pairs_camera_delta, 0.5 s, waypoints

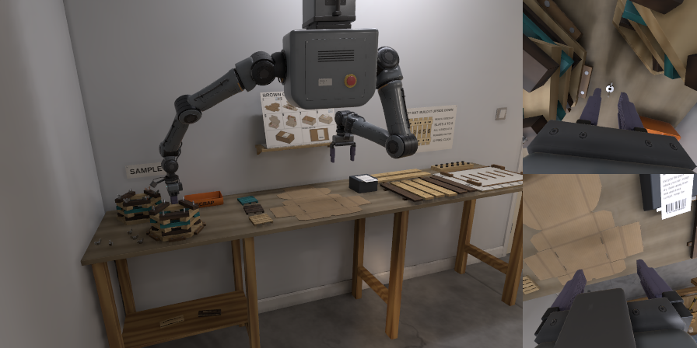R 412 -76 1603, 5 96 28, 99 -9 14, 94. L -428 159 1563, 4 96 28, -37 -24 90, 32. Base. Camera 620, -5 -96 -28

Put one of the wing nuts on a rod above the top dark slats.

R: position x=+0 y=+0 z=+0 | L: position x=+0 y=+36 z=+10 rotation rx=+0.1 ry=+1.9 rz=+0.6 | base forward=+0 left=+0 turn_left=+0.0
